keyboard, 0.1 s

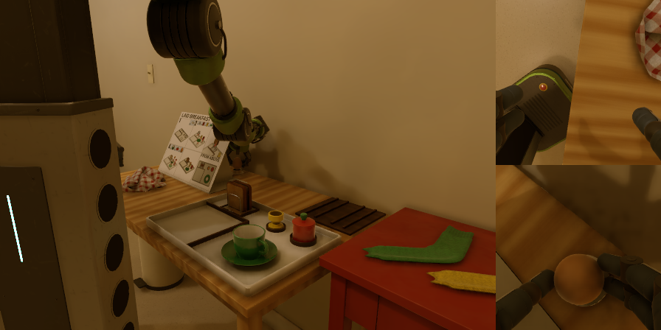R -54 388 1454, -9 82 57, 99 11 -1, 37, tips 0 -27 145, 12 25 147, -12 28 147. L -499 303 1117, 0 100 -1, 72 1 70, 96, tips 0 57 145, 12 -56 147, -12 -56 147. Base. Camera 1201, 0 27 96, 100 2 0

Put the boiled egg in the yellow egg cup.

R> d7 r6 s9 x15 thumb 0 1 0
